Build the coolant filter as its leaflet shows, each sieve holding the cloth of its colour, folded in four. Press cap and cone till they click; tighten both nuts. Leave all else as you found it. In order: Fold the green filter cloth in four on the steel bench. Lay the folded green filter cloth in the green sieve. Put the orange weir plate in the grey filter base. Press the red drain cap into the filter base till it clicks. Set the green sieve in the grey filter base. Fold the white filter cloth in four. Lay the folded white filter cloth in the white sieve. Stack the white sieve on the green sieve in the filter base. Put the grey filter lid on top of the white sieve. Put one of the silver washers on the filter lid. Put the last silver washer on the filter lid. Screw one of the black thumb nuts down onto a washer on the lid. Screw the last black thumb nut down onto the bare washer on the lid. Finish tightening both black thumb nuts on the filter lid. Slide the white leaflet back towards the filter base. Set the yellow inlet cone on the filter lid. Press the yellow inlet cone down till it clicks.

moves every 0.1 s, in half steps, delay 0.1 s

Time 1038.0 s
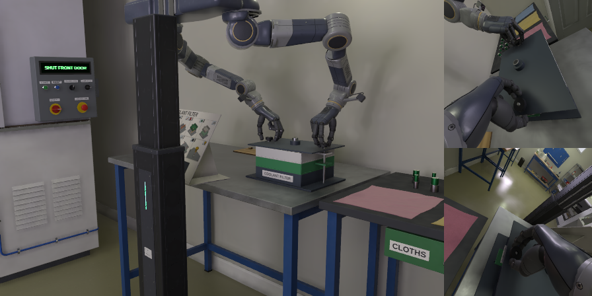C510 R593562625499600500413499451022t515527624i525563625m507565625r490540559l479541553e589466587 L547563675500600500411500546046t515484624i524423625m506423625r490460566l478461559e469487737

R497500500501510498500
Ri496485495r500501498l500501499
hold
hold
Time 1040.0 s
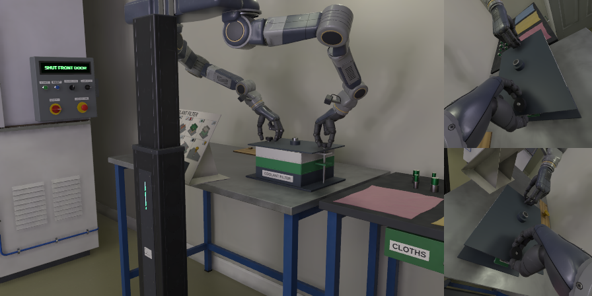C510 R593562625500600500448500585022t515526624i525563625m507564625r490543556l478542551e578465552 L547563675500600500411500546046t515484624i524422625m506423625r490460566l478461559e469487737

R497500500500556500500
R497498500501558498500
R497498500501558498500
R497498500500556500500
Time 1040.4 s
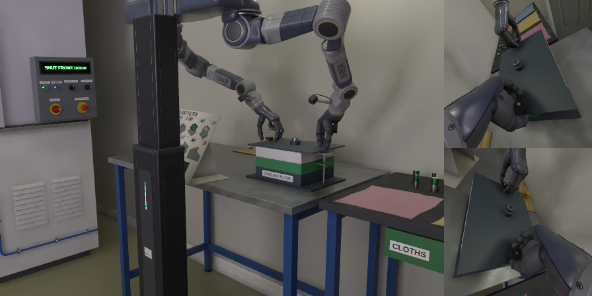C510 R593562625500600500490500599022t514526624i525563625m507564625r490543556l478542551e574460547 L547563675500600500411500546046t515484624i524422625m506423625r490460566l478461559e469487737

R497498500500540500500
R497498500500518500500
hold
hold
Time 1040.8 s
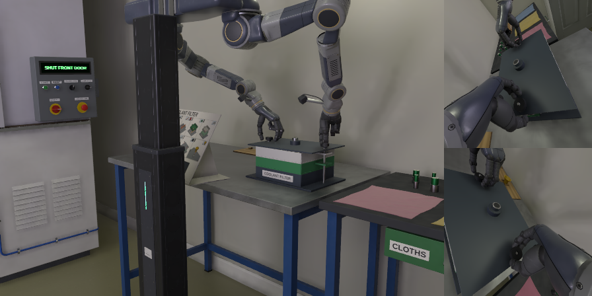C510 R593562625499600500519500598022t514526624i525563625m507564625r490543556l478542551e575454549 L547563675500600500411500546046t515484624i524422625m506423625r490460566l478461559e469487737

R497498500500524497500
R496498502498548499500
R498498503500554500500
R498498503500554500500e515490530
